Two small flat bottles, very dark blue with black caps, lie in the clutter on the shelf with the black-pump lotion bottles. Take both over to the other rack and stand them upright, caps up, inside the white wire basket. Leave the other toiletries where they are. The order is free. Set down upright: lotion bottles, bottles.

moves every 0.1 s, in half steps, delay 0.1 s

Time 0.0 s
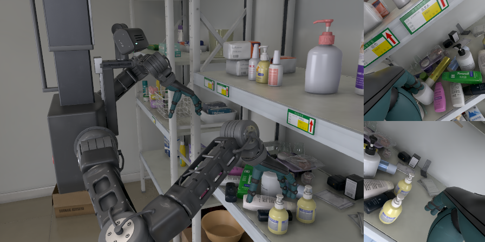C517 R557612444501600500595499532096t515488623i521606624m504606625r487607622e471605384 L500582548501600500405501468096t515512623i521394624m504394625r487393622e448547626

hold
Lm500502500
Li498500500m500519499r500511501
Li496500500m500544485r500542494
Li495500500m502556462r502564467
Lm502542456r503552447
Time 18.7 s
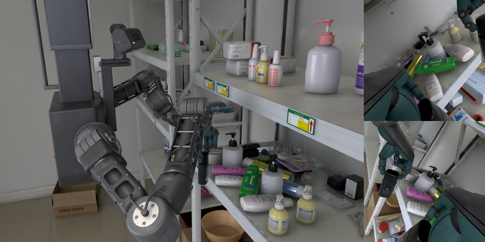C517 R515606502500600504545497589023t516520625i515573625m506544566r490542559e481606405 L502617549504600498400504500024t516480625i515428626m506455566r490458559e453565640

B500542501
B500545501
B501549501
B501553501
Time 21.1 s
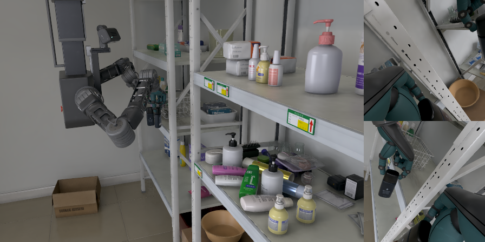C517 R463606665499600504542497590023t515520624i515573625m506544566r490542559e432606567 L448617712504600498400504497024t516480625i515428626m506455566r490458559e396565800

B503565501
B502563501
B502561502
B502558502
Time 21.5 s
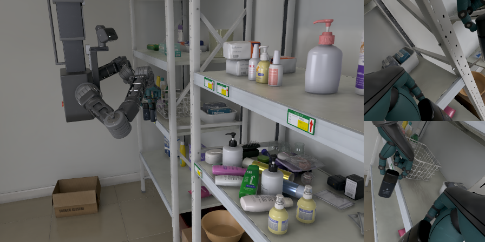C517 R454606693499600504542497591023t515520624i515573625m506544566r490542559e423606595 L439617740504600498400504496024t516480625i515428626m506455566r490458559e387565828

B502554501
B502551501
B502548501
B502544502
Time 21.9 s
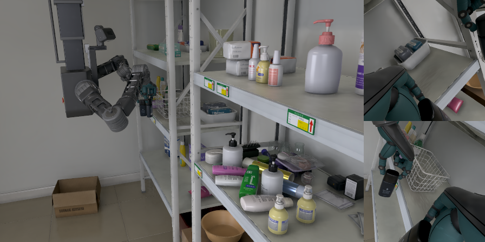C517 R446606716499600504542497591023t515520624i515573625m506544566r490542559e416606618 L431617763504600498400504496024t516480625i515428626m506455566r490458559e379565851

B502540501
B502536501
B502532501
B501528501
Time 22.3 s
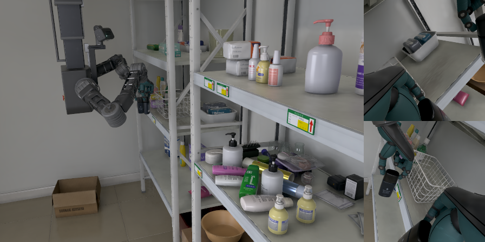C517 R441606734499600504541497591023t515520624i515573625m506544566r490542559e411606636 L425617781504600498400504495024t515480625i515428626m506455566r490458559e373565868

B501524501
B501519500
B501514500
B501510500
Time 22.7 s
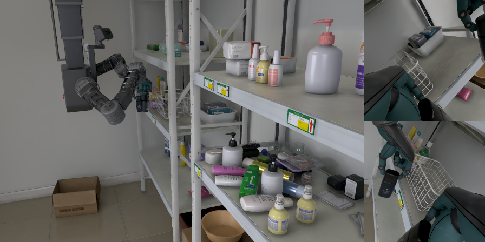C517 R437606744499600504541496591023t515520624i515573625m506544566r490542559e408606646 L422617791504600498400504495024t515480625i515428626m506455566r490458559e369565879

B500506500
hold
hold
hold
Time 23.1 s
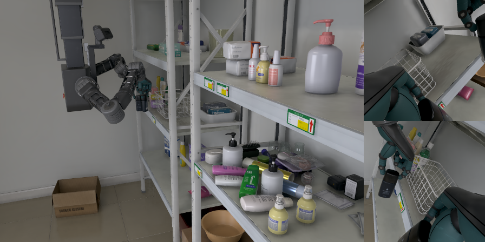C517 R436606747499600504541497591023t515520624i515573625m506544566r490542559e407606649 L420617794504600498400504495024t515480625i515428626m506455566r490458559e368565882

hold
hold
Rt502506499
hold
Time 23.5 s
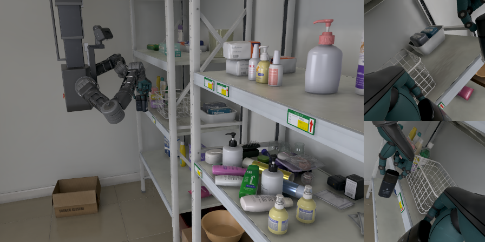C517 R437606747499600504541497591023t515520624i515573625m506544566r490542559e407606649 L421617794504600498400504495024t515480625i515428626m506455566r490458559e368565881

hold
hold
Rt499507499
hold
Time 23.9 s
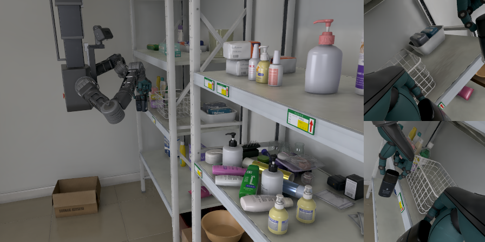C517 R437606747499600504541497591023t516520624i515573625m506544566r490542559e407606649 L421617794504600498400504495024t515480625i515428626m506455566r490458559e368565881

hold
hold
hold
hold
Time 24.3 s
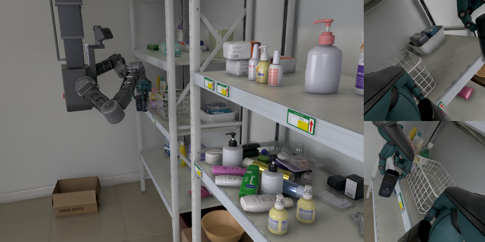C517 R437606747499600504541497591023t515520624i515573625m506544566r490542559e407606649 L421617794504600498400504495024t515480625i515428626m506455566r490458559e368565882

hold
hold
hold
hold
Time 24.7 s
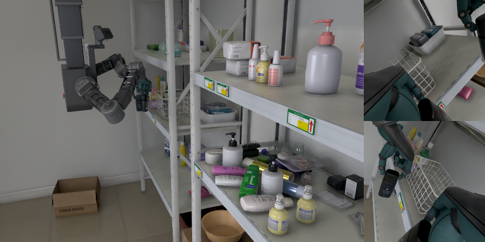C517 R437606747499600504541497591023t515520624i515573625m506544566r490542559e407606649 L421617794504600498400504495024t515480625i515428626m506455566r490458559e368565882

hold
hold
hold
L501496502
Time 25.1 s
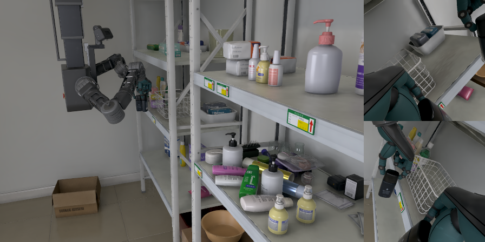C517 R437606747499600504541497591023t515520624i515573625m506544566r490542559e407606649 L421617794504600498400504495024t515480625i515428626m506455566r490458559e368565882

L506484503499500494500t500489498i501509498
L515468508499500485500t500488497i501511497m500500498r500500499
L525450514498498476500t500486497i501513497r500499498
L535436520498498471500m500500498
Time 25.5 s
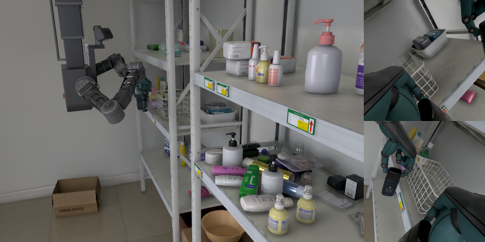C517 R437606747499600504541497591023t515520624i515573625m506544566r490542559e407606649 L422614795510600498401509495023t515479625i515428625m506455566r490458559e367564882

L546432527498498467500m500500498r500499498
L558434533499496464500e476488515
L571446535500494466500e485494510
L582462538502494470500e495506507
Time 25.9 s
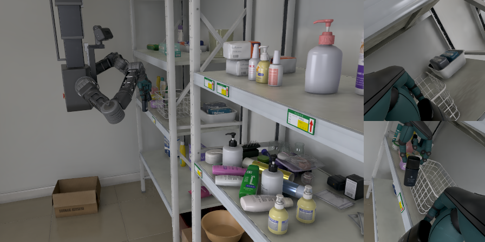C517 R437606747499600504541497591023t515520624i515573625m506544566r490542559e407606649 L433599800533594497406533493023t515479624i515428625m506455563r490457556e362562886

L588484542503494476500e504514503
L590504545502492483500e512520498
L589526543501490493500e521526493
L583542542501490502500e526526486
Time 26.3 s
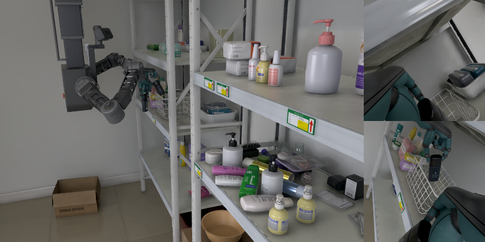C517 R437606747499600504541497591023t515520624i515573625m506544566r490542559e407606649 L452595809549587501414549489023t515479624i515428625m506455563r490457556e363564886

L570562538502490512500e527524483
L556576533500490521500e530524480
L538578525498492526500e526522481
L525572521497494529500e524516481
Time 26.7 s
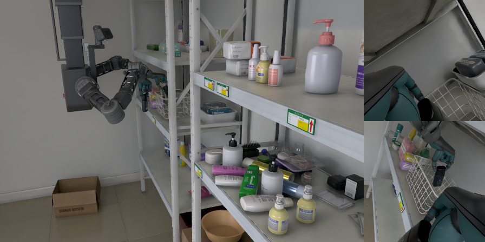C517 R437606747499600504541497591023t515520624i515573625m506544566r490542559e407606649 L468608818541591505411542482023t515479624i515428625m506455563r490457556e368570883

L517560518497496529500
L512550514498496526500
L507540512497496524500
L504532512498498522500
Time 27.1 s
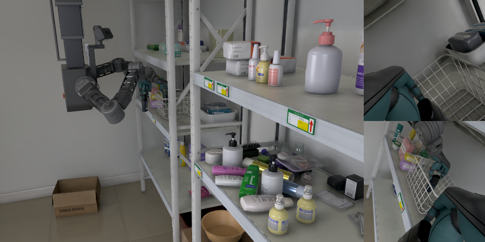C517 R437606747499600504541497591023t515520624i515573625m506544566r490542559e407606649 L472622822521598505405521478023t515479624i515428625m506455563r490457556e373573879

L502524512498498517500
L500518509497498515500
L498512505498498513500
L498508505498500510500
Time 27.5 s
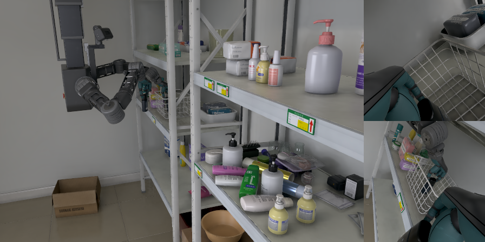C517 R437606747499600504541497591023t515520624i515573625m506544566r490542559e407606649 L471628824506600503403507476023t515479624i515428625m506455563r490457556e375575877

L498506505499500507500
L500504504498500505500
hold
hold
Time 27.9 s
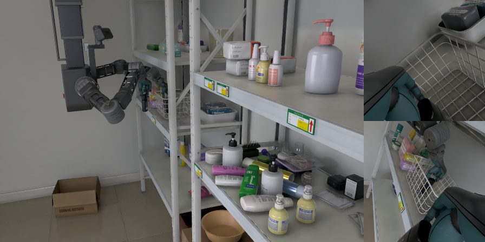C517 R437606747499600504541497591023t515520624i515573625m506544566r490542559e407606649 L471630825500600502403501476023t515479624i515428625m506455563r490457556e376576877

hold
hold
hold
L500504500
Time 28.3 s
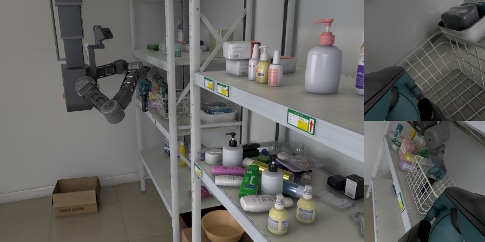C517 R437606747499600504541497591023t515520624i515573625m506544566r490542559e407606649 L471630825500600501403500476023t515479624i515428625m506455563r490457556e376576877

L500508500
L500510500
L500510500
L500510500501500502500
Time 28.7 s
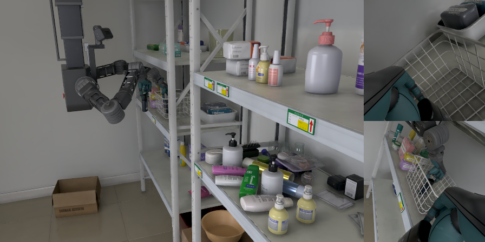C517 R437606747499600504541497591023t515520624i515573625m506544566r490542559e407606649 L471631825500600501403500476023t515479624i515428625m506455563r490457556e376577877

L500498500500500500500
L499498498500500500500
hold
hold
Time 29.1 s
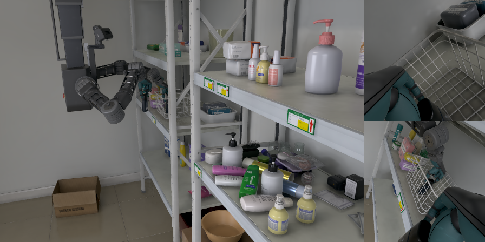C517 R437606747499600504541497591023t515520624i515573625m506544566r490542559e407606649 L471632825500600501403500476023t514479624i514428625m506455563r490457556e376577877

hold
Lt503487498
hold
hold
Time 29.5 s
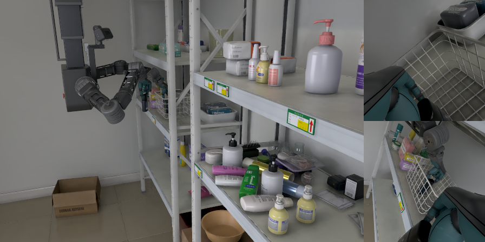C517 R437606747499600504541497591023t515520624i515573625m506544566r490542559e407606649 L471632825500600502403500476023t514479624i515428625m506455563r490457556e376577876

hold
hold
Rt499510498i501491498 Lt500492499i501508499
Rt500512498i502488498m500500499r500500499 Lt500499500i500501500
